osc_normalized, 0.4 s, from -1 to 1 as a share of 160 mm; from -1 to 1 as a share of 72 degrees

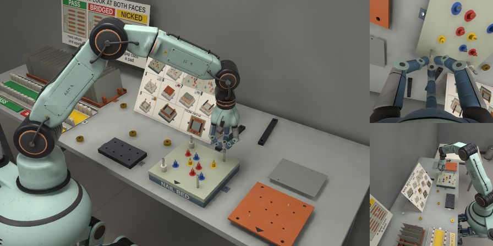R 355 -425 119, 0 0 -100, 16 99 -1, 14, tips 0 -14 146, 13 7 146, -14 8 146. Base. Camera -471 -911 853, 65 51 -56, 60 -80 -4

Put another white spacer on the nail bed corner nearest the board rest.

[0.005, -0.003, -0.127, 0.010, 0.000, 0.000, 1.00, 0.000, 0.000, 0.000, 0.000, 0.000, 0.000, 0.000, 0.000, 0.000, 0.000, 0.000, 0.000]
